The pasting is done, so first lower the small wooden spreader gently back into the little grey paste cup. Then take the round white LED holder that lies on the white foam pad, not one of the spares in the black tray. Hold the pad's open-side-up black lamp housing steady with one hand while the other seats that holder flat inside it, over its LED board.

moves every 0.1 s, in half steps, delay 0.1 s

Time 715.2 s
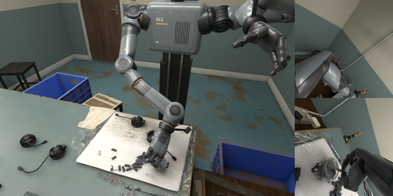C533 R503649357454589497477485404000t517535608i524552609m506544565r487542558e475586450 L575540363432532434426477564096t517513622i529394623m506393625r482393621e661527459

R502510501
hold
hold
R500500500
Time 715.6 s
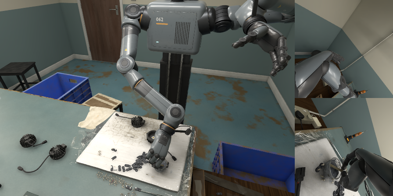C533 R503651357454589497477485404000t517535608i524552609m506544565r487542558e475587450 L575540363432532434426477564096t517513622i529394623m506393625r482393621e661527459

hold
Rt501504498i500497498
Rt500501499i500499499
Rt500499500i500501500
Rt500498500i500502500
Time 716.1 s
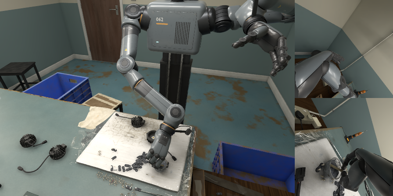C533 R503651357454589497477485404000t517535607i524552609m506544565r487542558e476587450 L575540363432532434426477564096t517513622i529394623m506393625r482393621e661527459

Rt500497500i500503500
Rt500494500i501509500m500499504r500499503
Rm500500506r500499505
Rt500498500m500500506r500499505
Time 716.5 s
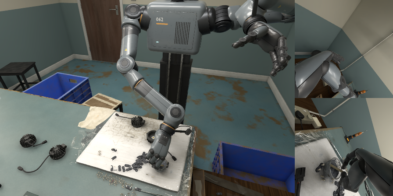C533 R503651357454589497477485404004t517531607i525558609m506544567r487542559e476587450 L575540363432532434426477564096t517513622i529394623m506393625r482393621e661527459

Rt500501500m500500506r500499505
Rr500499504
Rm500500503
Rr500500502
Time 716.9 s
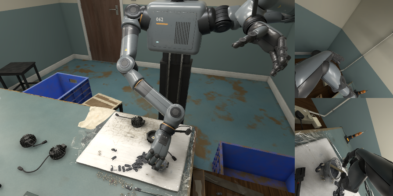C533 R503651357454589497477485404006t517530607i525562609m506543574r487540566e476587450 L575540363432532434426477564096t517513622i529394623m506393625r482393621e661527459

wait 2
Lm500501500
Lm500515500r501508501
Lm500547486r503537497
Li500501500m500555466r505562472
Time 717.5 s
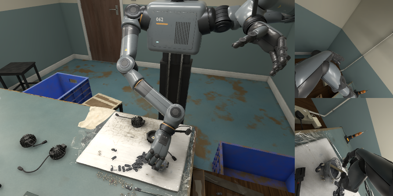C533 R503651357454589497477485404006t517531607i525562609m506544575r487540567e476587450 L575540363432532434426477564093t517513622i529394623m506412623r483405622e661527459

Lm500543454r504556453
Lm500519464r502529451
hold
Lm500502494r500500490
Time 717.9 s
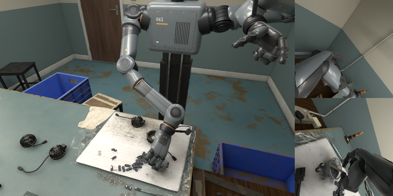C533 R503651357454589497477485404006t517531607i525562609m506544575r487540567e476587450 L575540363432532434426477564071t517513622i529395624m506456577r487460570e661527459

Lr500500497
R500486500499502498500t500494500i501506500 L495510503500504500500t500498501i500501501
R500462500497504495500t500489501i501511500 L484526504499512498500
R501446511496506493500t500489500i501512500e469494500 L474546505497522495500
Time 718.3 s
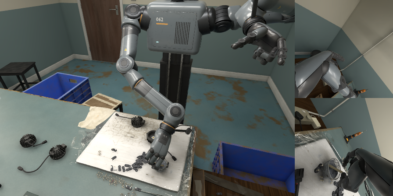C533 R503647357455589496475484404013t517526608i526567609m506544575r487540567e474586450 L573542363430532436429478567069t517511622i529395624m506456575r487460567e661527460

R505442526493510488500t500492500 L465564507498530493500
R509454548491516481500 L460576510498536491500
R515476571488522476500 L457578511496538491500e498504491
R519494586488524476500 L456580510496538493500
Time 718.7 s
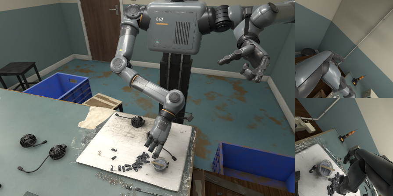C533 R506638367467594494463481409025t517518608i527575609m506544575r487540567e466590455 L564558366418536455447483583068t517511623i529396624m506456575r487460567e661527459

R522500593487524473500 L454580510496538493500
R520502576489520478500e488534551 L462566508498532493500
R511502549493514488500e494518529 L476540506499520496500
R507502527498508493500 L487522503499510498500
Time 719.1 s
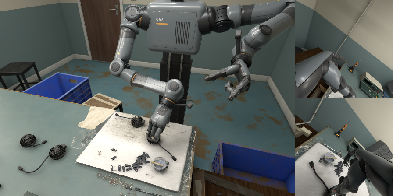C533 R510637382481598489448481417025t517518608i527575609m506544575r487540567e463597466 L556571368412538473466487593068t517511623i529396624m506456575r487460567e658523452

R505502520499506496500 L491516502501508498500
R505502518497504495500 L491516502501508498500
R505502518497504495500 L489516501499506498500
R503500519497506495500 L489516501499506498500
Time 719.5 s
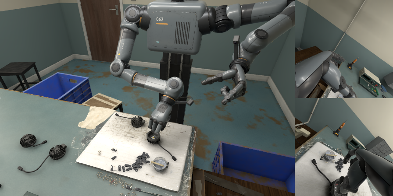C533 R512638386484598488444481419025t517518608i527575609m506544575r487540567e463598469 L554575369411539478471488595068t517511623i529396624m506456575r487460567e656520449

R503500519497506495500 L489514503501508498500
R505502520500504494500 L491516504501508498500e492490485
R505500518498504493500 L491516502499508498500e494498486
R508500525496506493500 L489522501499510498500e505526489
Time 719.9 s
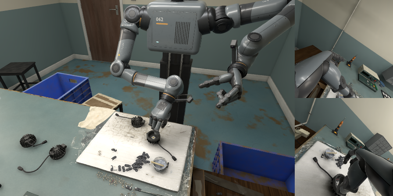C533 R512638390488598487440482422025t517518608i527575609m506544575r487540567e462600472 L552578370410541483477489597068t517511623i529396624m506456575r487460567e654518446

R510500540494510490500 L481536503499516496500e511560484
R513500551492514485500 L471544506499520496500e506568477
R513502556492514483500 L471548508499522496500e497554472
R512502555492514485500 L471548508497524495500e490540468
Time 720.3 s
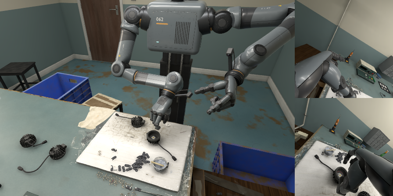C533 R516638400497598482432485428025t517518608i527575609m506544575r487540567e462603481 L547587371410543495489490599068t517511623i529396624m506456575r487460567e656531441

R512502553492514485500 L471546506497522495500e487522465
R513502551492514485500 L472546505499522496500e479510457
R513502551494514486500 L471546506499522496500
R513504551494512486500e499508541 L474544503497520495500
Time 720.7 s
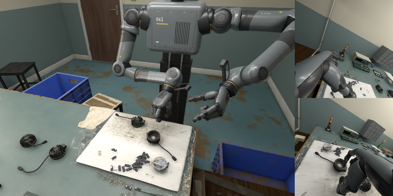C533 R518638411505597476423488437025t517518608i527575609m506544575r487540567e462607490 L541597373412546509506492600068t517511623i529396624m506456575r487460567e651534432

R513502551492514485500e499502541 L473546507499522496500
R511506549494514486500 L471550508500524494500
R514514546496514484500 L464562509498528491500
R518524540503514488500 L456574508496534491500
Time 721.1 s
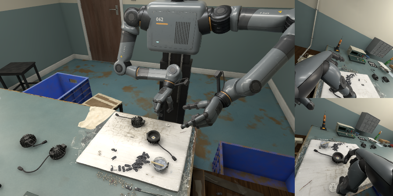C533 R522640422513595470416494445025t517518608i527575609m506544575r487540567e463608499 L534608375417550524524493597068t517511623i529396624m506456575r487460567e642532419

R517536521516510500500 L451580511496538491500e416508422
R515544500528504512500 L451580511496538491500e403506425
R513548485533500517500 L454574510496536491500e400508435
R512548480531498515500 L457568511496534491500e399510445
